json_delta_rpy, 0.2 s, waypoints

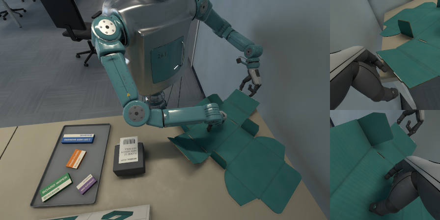R 469 27 797, 1 0 -100, 11 99 0, 44, tips 15 7 124, 14 89 125, 6 44 73. L 454 317 835, -5 -29 -96, -98 20 -1, 29, tips 15 -16 124, 15 -78 126, 6 -44 74. Base. Camera 622 -446 1464, -47 41 -78, 66 75 0

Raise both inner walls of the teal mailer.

{"right": {"position": {"x": -2.7, "y": -5.1, "z": -16.1}, "rotation": {"roll": -1.5, "pitch": 0.6, "yaw": 0.1}, "grip": 0.50, "thumb": {"thumb_x": 0.0, "thumb_y": -3.8, "thumb_z": 0.0}, "index": {"index_x": 0.9, "index_y": -0.5, "index_z": 0.7}, "middle": {"middle_x": 0.0, "middle_y": 0.0, "middle_z": 0.1}}, "left": {"position": {"x": 1.4, "y": -12.9, "z": 3.0}, "rotation": {"roll": 0.0, "pitch": 0.0, "yaw": 0.1}, "grip": 0.31, "thumb": {"thumb_x": 0.1, "thumb_y": 0.7, "thumb_z": 0.8}, "index": {"index_x": 0.0, "index_y": 0.7, "index_z": 0.0}, "middle": {"middle_x": 0.0, "middle_y": -0.1, "middle_z": 0.0}}}
